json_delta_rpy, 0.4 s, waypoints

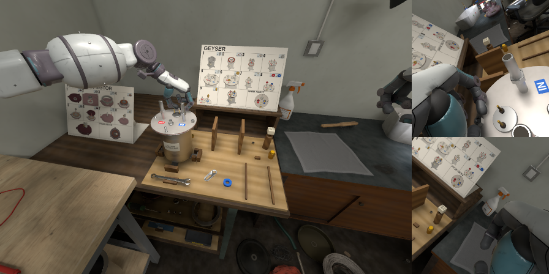R 638 -386 370, 0 1 -100, 98 19 0, 11, tips 24 36 133, 26 80 136, 9 54 93. L 819 246 226, 0 1 -100, -36 93 1, 2, tips 14 -40 134, 36 -70 136, 9 -55 87. Base. Head 11 40. Camera 226 16 581, 75 14 -64, 19 -98 0

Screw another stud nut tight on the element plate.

{"right": {"position": {"x": -0.3, "y": 0.2, "z": 0.2}, "thumb": {"thumb_x": -0.1, "thumb_y": -0.1, "thumb_z": 0.0}, "middle": {"middle_x": 0.0, "middle_y": 0.0, "middle_z": -0.5}}, "left": {"position": {"x": -0.2, "y": 0.2, "z": 0.4}, "thumb": {"thumb_x": 11.8, "thumb_y": -1.2, "thumb_z": -1.0}, "index": {"index_x": -9.1, "index_y": 0.3, "index_z": -0.9}, "middle": {"middle_x": 0.0, "middle_y": 0.0, "middle_z": 0.1}}, "base": {"forward": -0.1, "left": 0.1, "turn_left": 0.0}}
